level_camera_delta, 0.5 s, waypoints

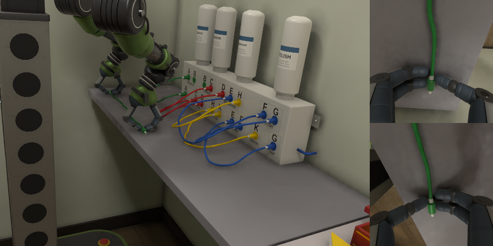R -99 435 1109, 7 99 -10, 94 -3 34, 11, tips 0 -15 129, 12 14 131, -12 14 131. L -287 436 1513, -3 99 12, -91 3 -41, 11, tips 0 14 128, 12 -14 130, -12 -14 130. Base. Camera 436, 3 34 94, 100 -9 0

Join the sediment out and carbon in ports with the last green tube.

R502502500500500499496t500500501i500491500m500498500 L501502500500500500498t500502502i500508500m500500500 B500500500
